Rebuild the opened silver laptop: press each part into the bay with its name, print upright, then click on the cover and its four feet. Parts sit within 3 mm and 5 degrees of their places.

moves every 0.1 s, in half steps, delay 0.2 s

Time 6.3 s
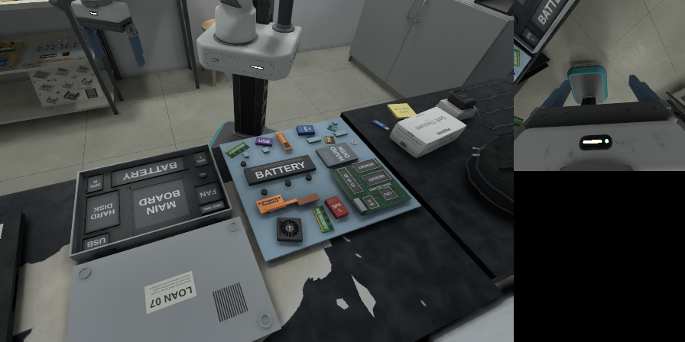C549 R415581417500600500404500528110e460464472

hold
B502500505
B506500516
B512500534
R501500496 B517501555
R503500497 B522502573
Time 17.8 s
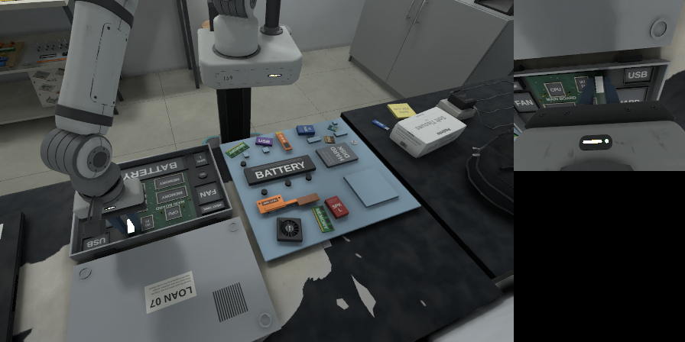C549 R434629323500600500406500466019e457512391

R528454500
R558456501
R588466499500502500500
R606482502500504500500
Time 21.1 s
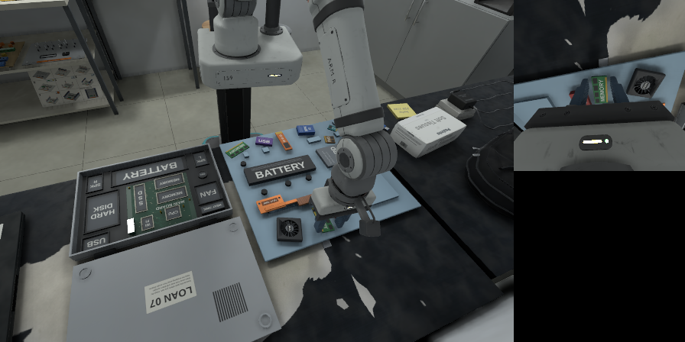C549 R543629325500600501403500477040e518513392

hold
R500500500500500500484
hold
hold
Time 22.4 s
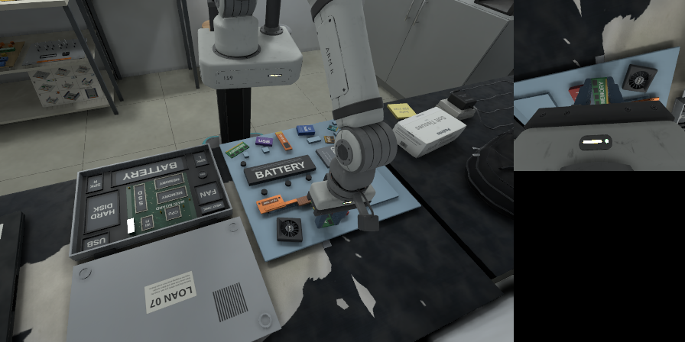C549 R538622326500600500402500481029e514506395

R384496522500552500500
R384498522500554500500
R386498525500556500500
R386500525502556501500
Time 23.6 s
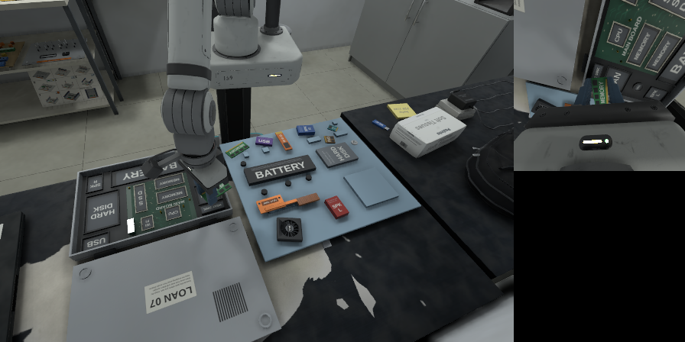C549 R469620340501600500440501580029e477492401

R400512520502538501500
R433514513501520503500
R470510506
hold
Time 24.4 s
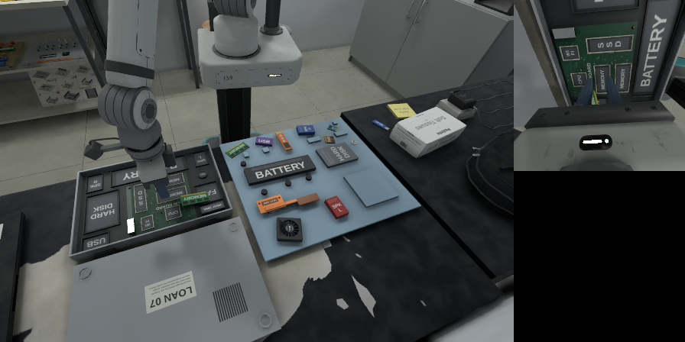C549 R449622344501600500465500594024e465493402

R500496500500500500516
R503488499
R516484498496500505500
R542488497492498516500
R562496494488494525500
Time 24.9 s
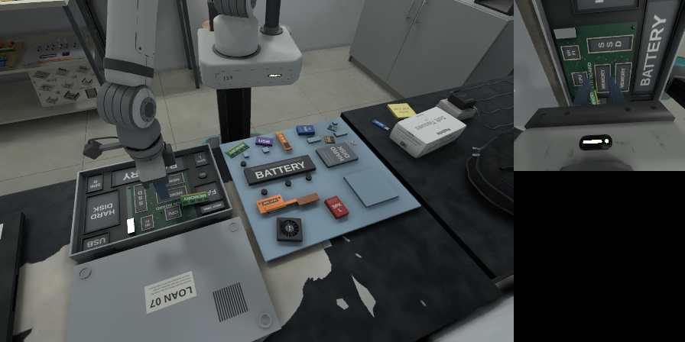C549 R450620344500600499465500594040e466492402

R567506493487494527500
R552514494488496521500
R530520499493498512500
R513518501
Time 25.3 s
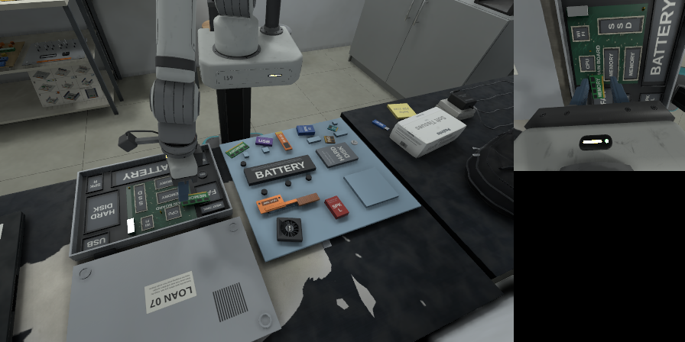C549 R462621342483598491461502592040e478489403

hold
hold
hold
hold
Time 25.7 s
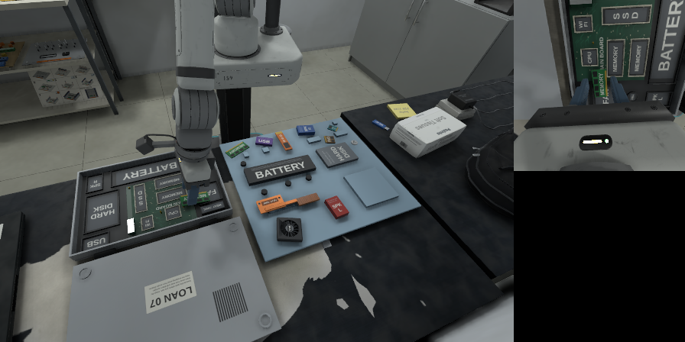C549 R463623342481598490461502592040e479491401

R496508499
R494516498501500503500
R494520498
R496518499
R496512499
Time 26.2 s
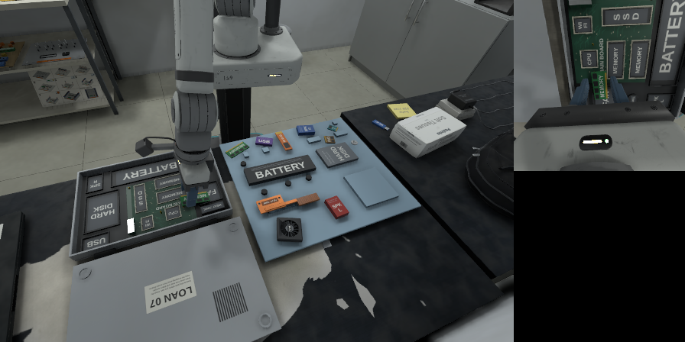C549 R462626342480597491461501592040e479493400

R498508499
hold
hold
hold
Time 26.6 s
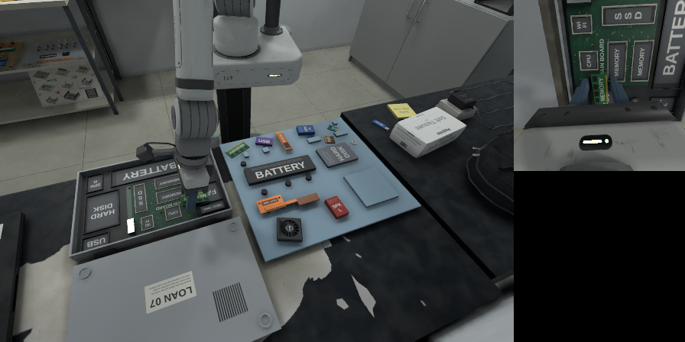C549 R462628342480597491461501592040e479494399

R500500500500502500484
hold
R500500500500500500500
hold
hold
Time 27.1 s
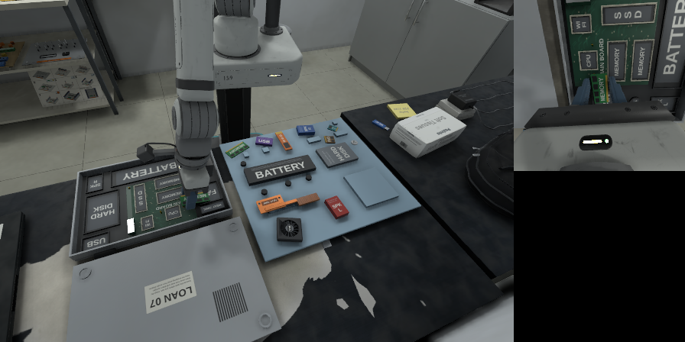C549 R462628342480597491461501592029e479494398

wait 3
R500486500
R500470500
R495456502501500498500
R485454505502502494500
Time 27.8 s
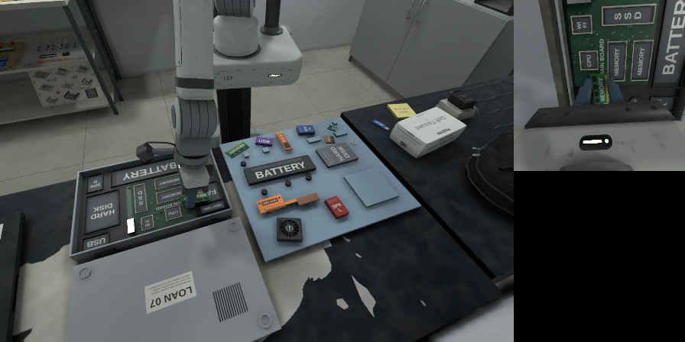C549 R462624342480597491461501592029e479492400

R457466511508504484500
R434486515512506475500
R430512514511506472500
R446528512509506478500
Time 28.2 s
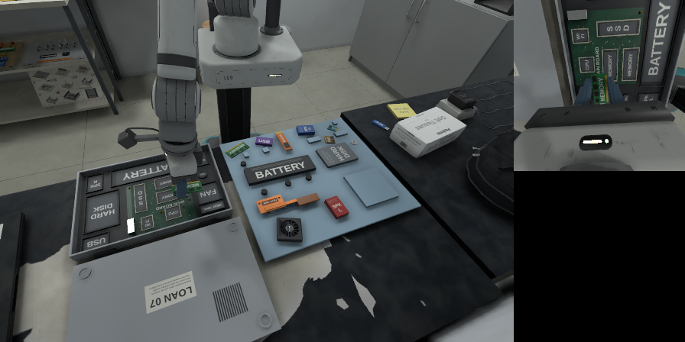C549 R455619344489599495464500593029e472489404

R471530508507504488500
R489524502
R499514502
hold
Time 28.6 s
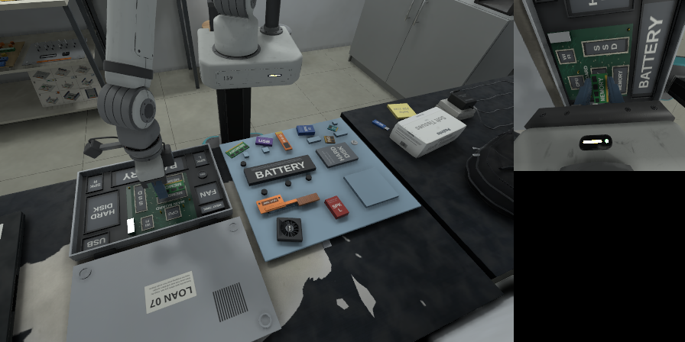C549 R447625345500600500467500594029e464494401

hold
hold
R500508500
R500516500
R500520500
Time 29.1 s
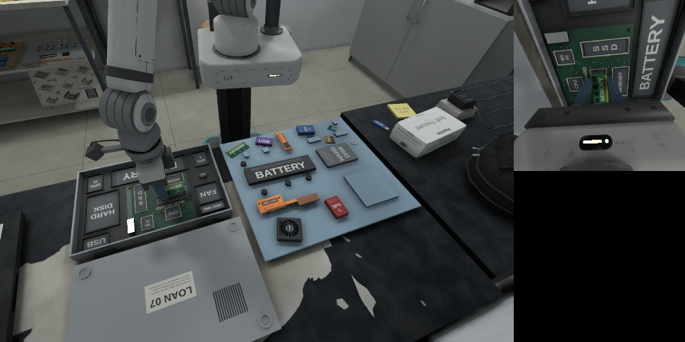C549 R447625345500600500467500594029e464495401

R500514500
R500510500
R500506500501502498510
R500504500501502498506
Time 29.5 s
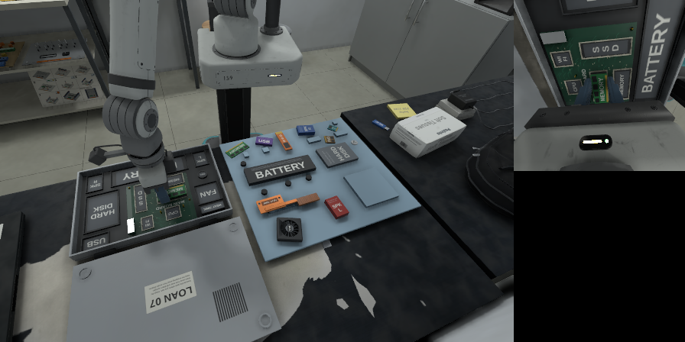C549 R447628345500600500467500594029e464497399

hold
hold
R500498500
R500494500
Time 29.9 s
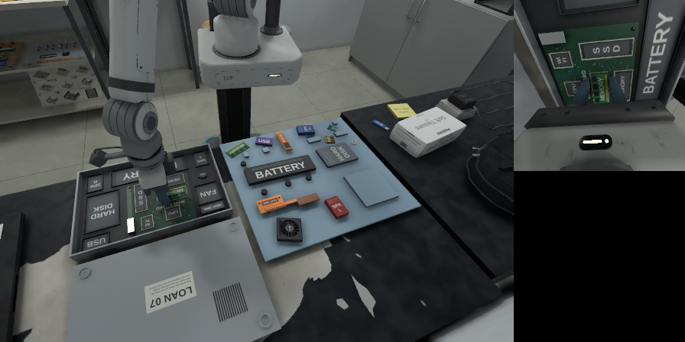C549 R447629345501600500468500595035e463497399

R502490501
R515492506499500502500
R526496510
R522498509
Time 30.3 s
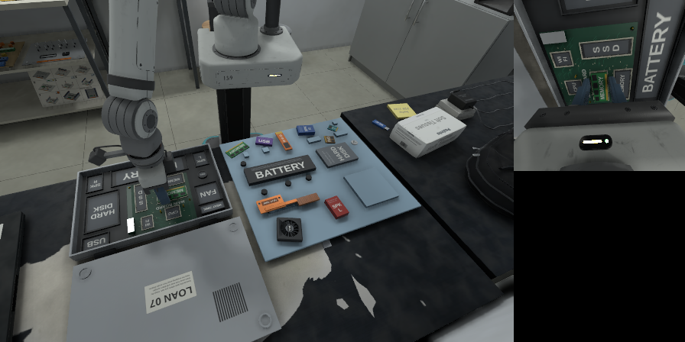C549 R449628346500600500467500595035e464496400

hold
hold
R500500500500500500473
hold
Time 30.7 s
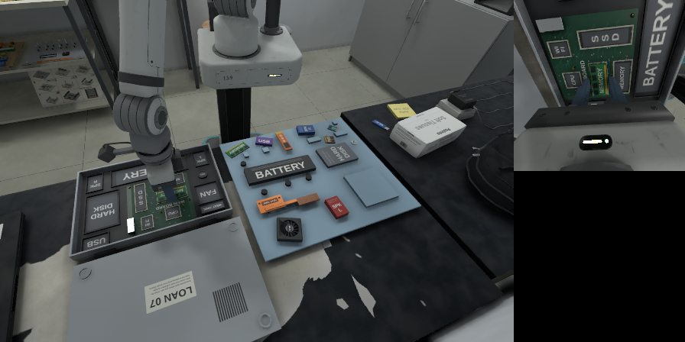C549 R451628347500600500468500595035e466495400

hold
hold
hold
hold
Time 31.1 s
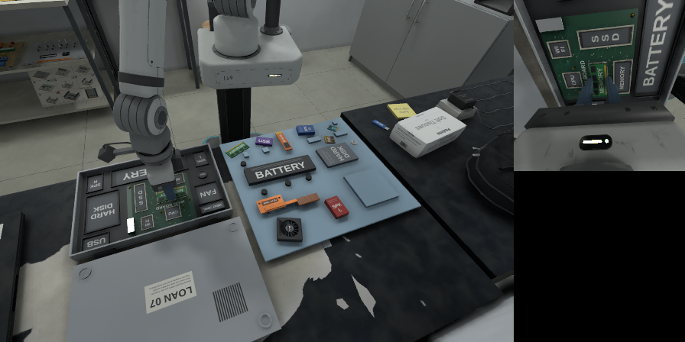C549 R451628347500600500468500595015e466495400

R500502500
R500514500
R500526500
R500528500
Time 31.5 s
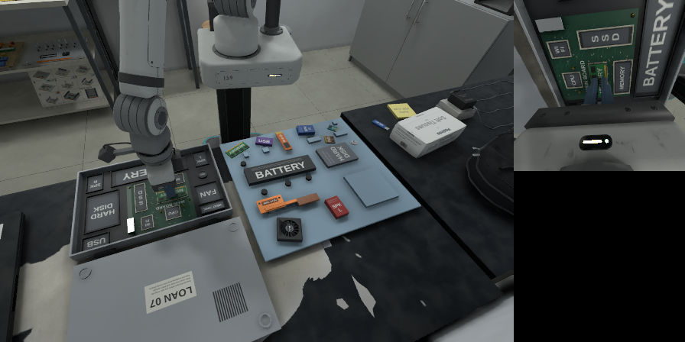C549 R451629347500600500468500595006e466496399

R500536500
R500538500
hold
hold
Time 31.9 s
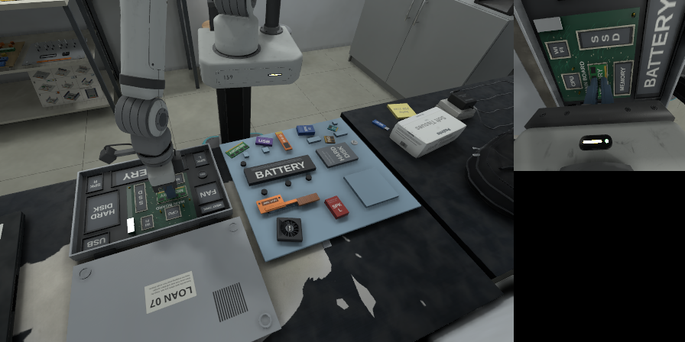C549 R451629347500600500468500595006e466496399

R500520500
R502502501500498500540
R505474504500496500540
R511446511500490500540
R527444530500466500540
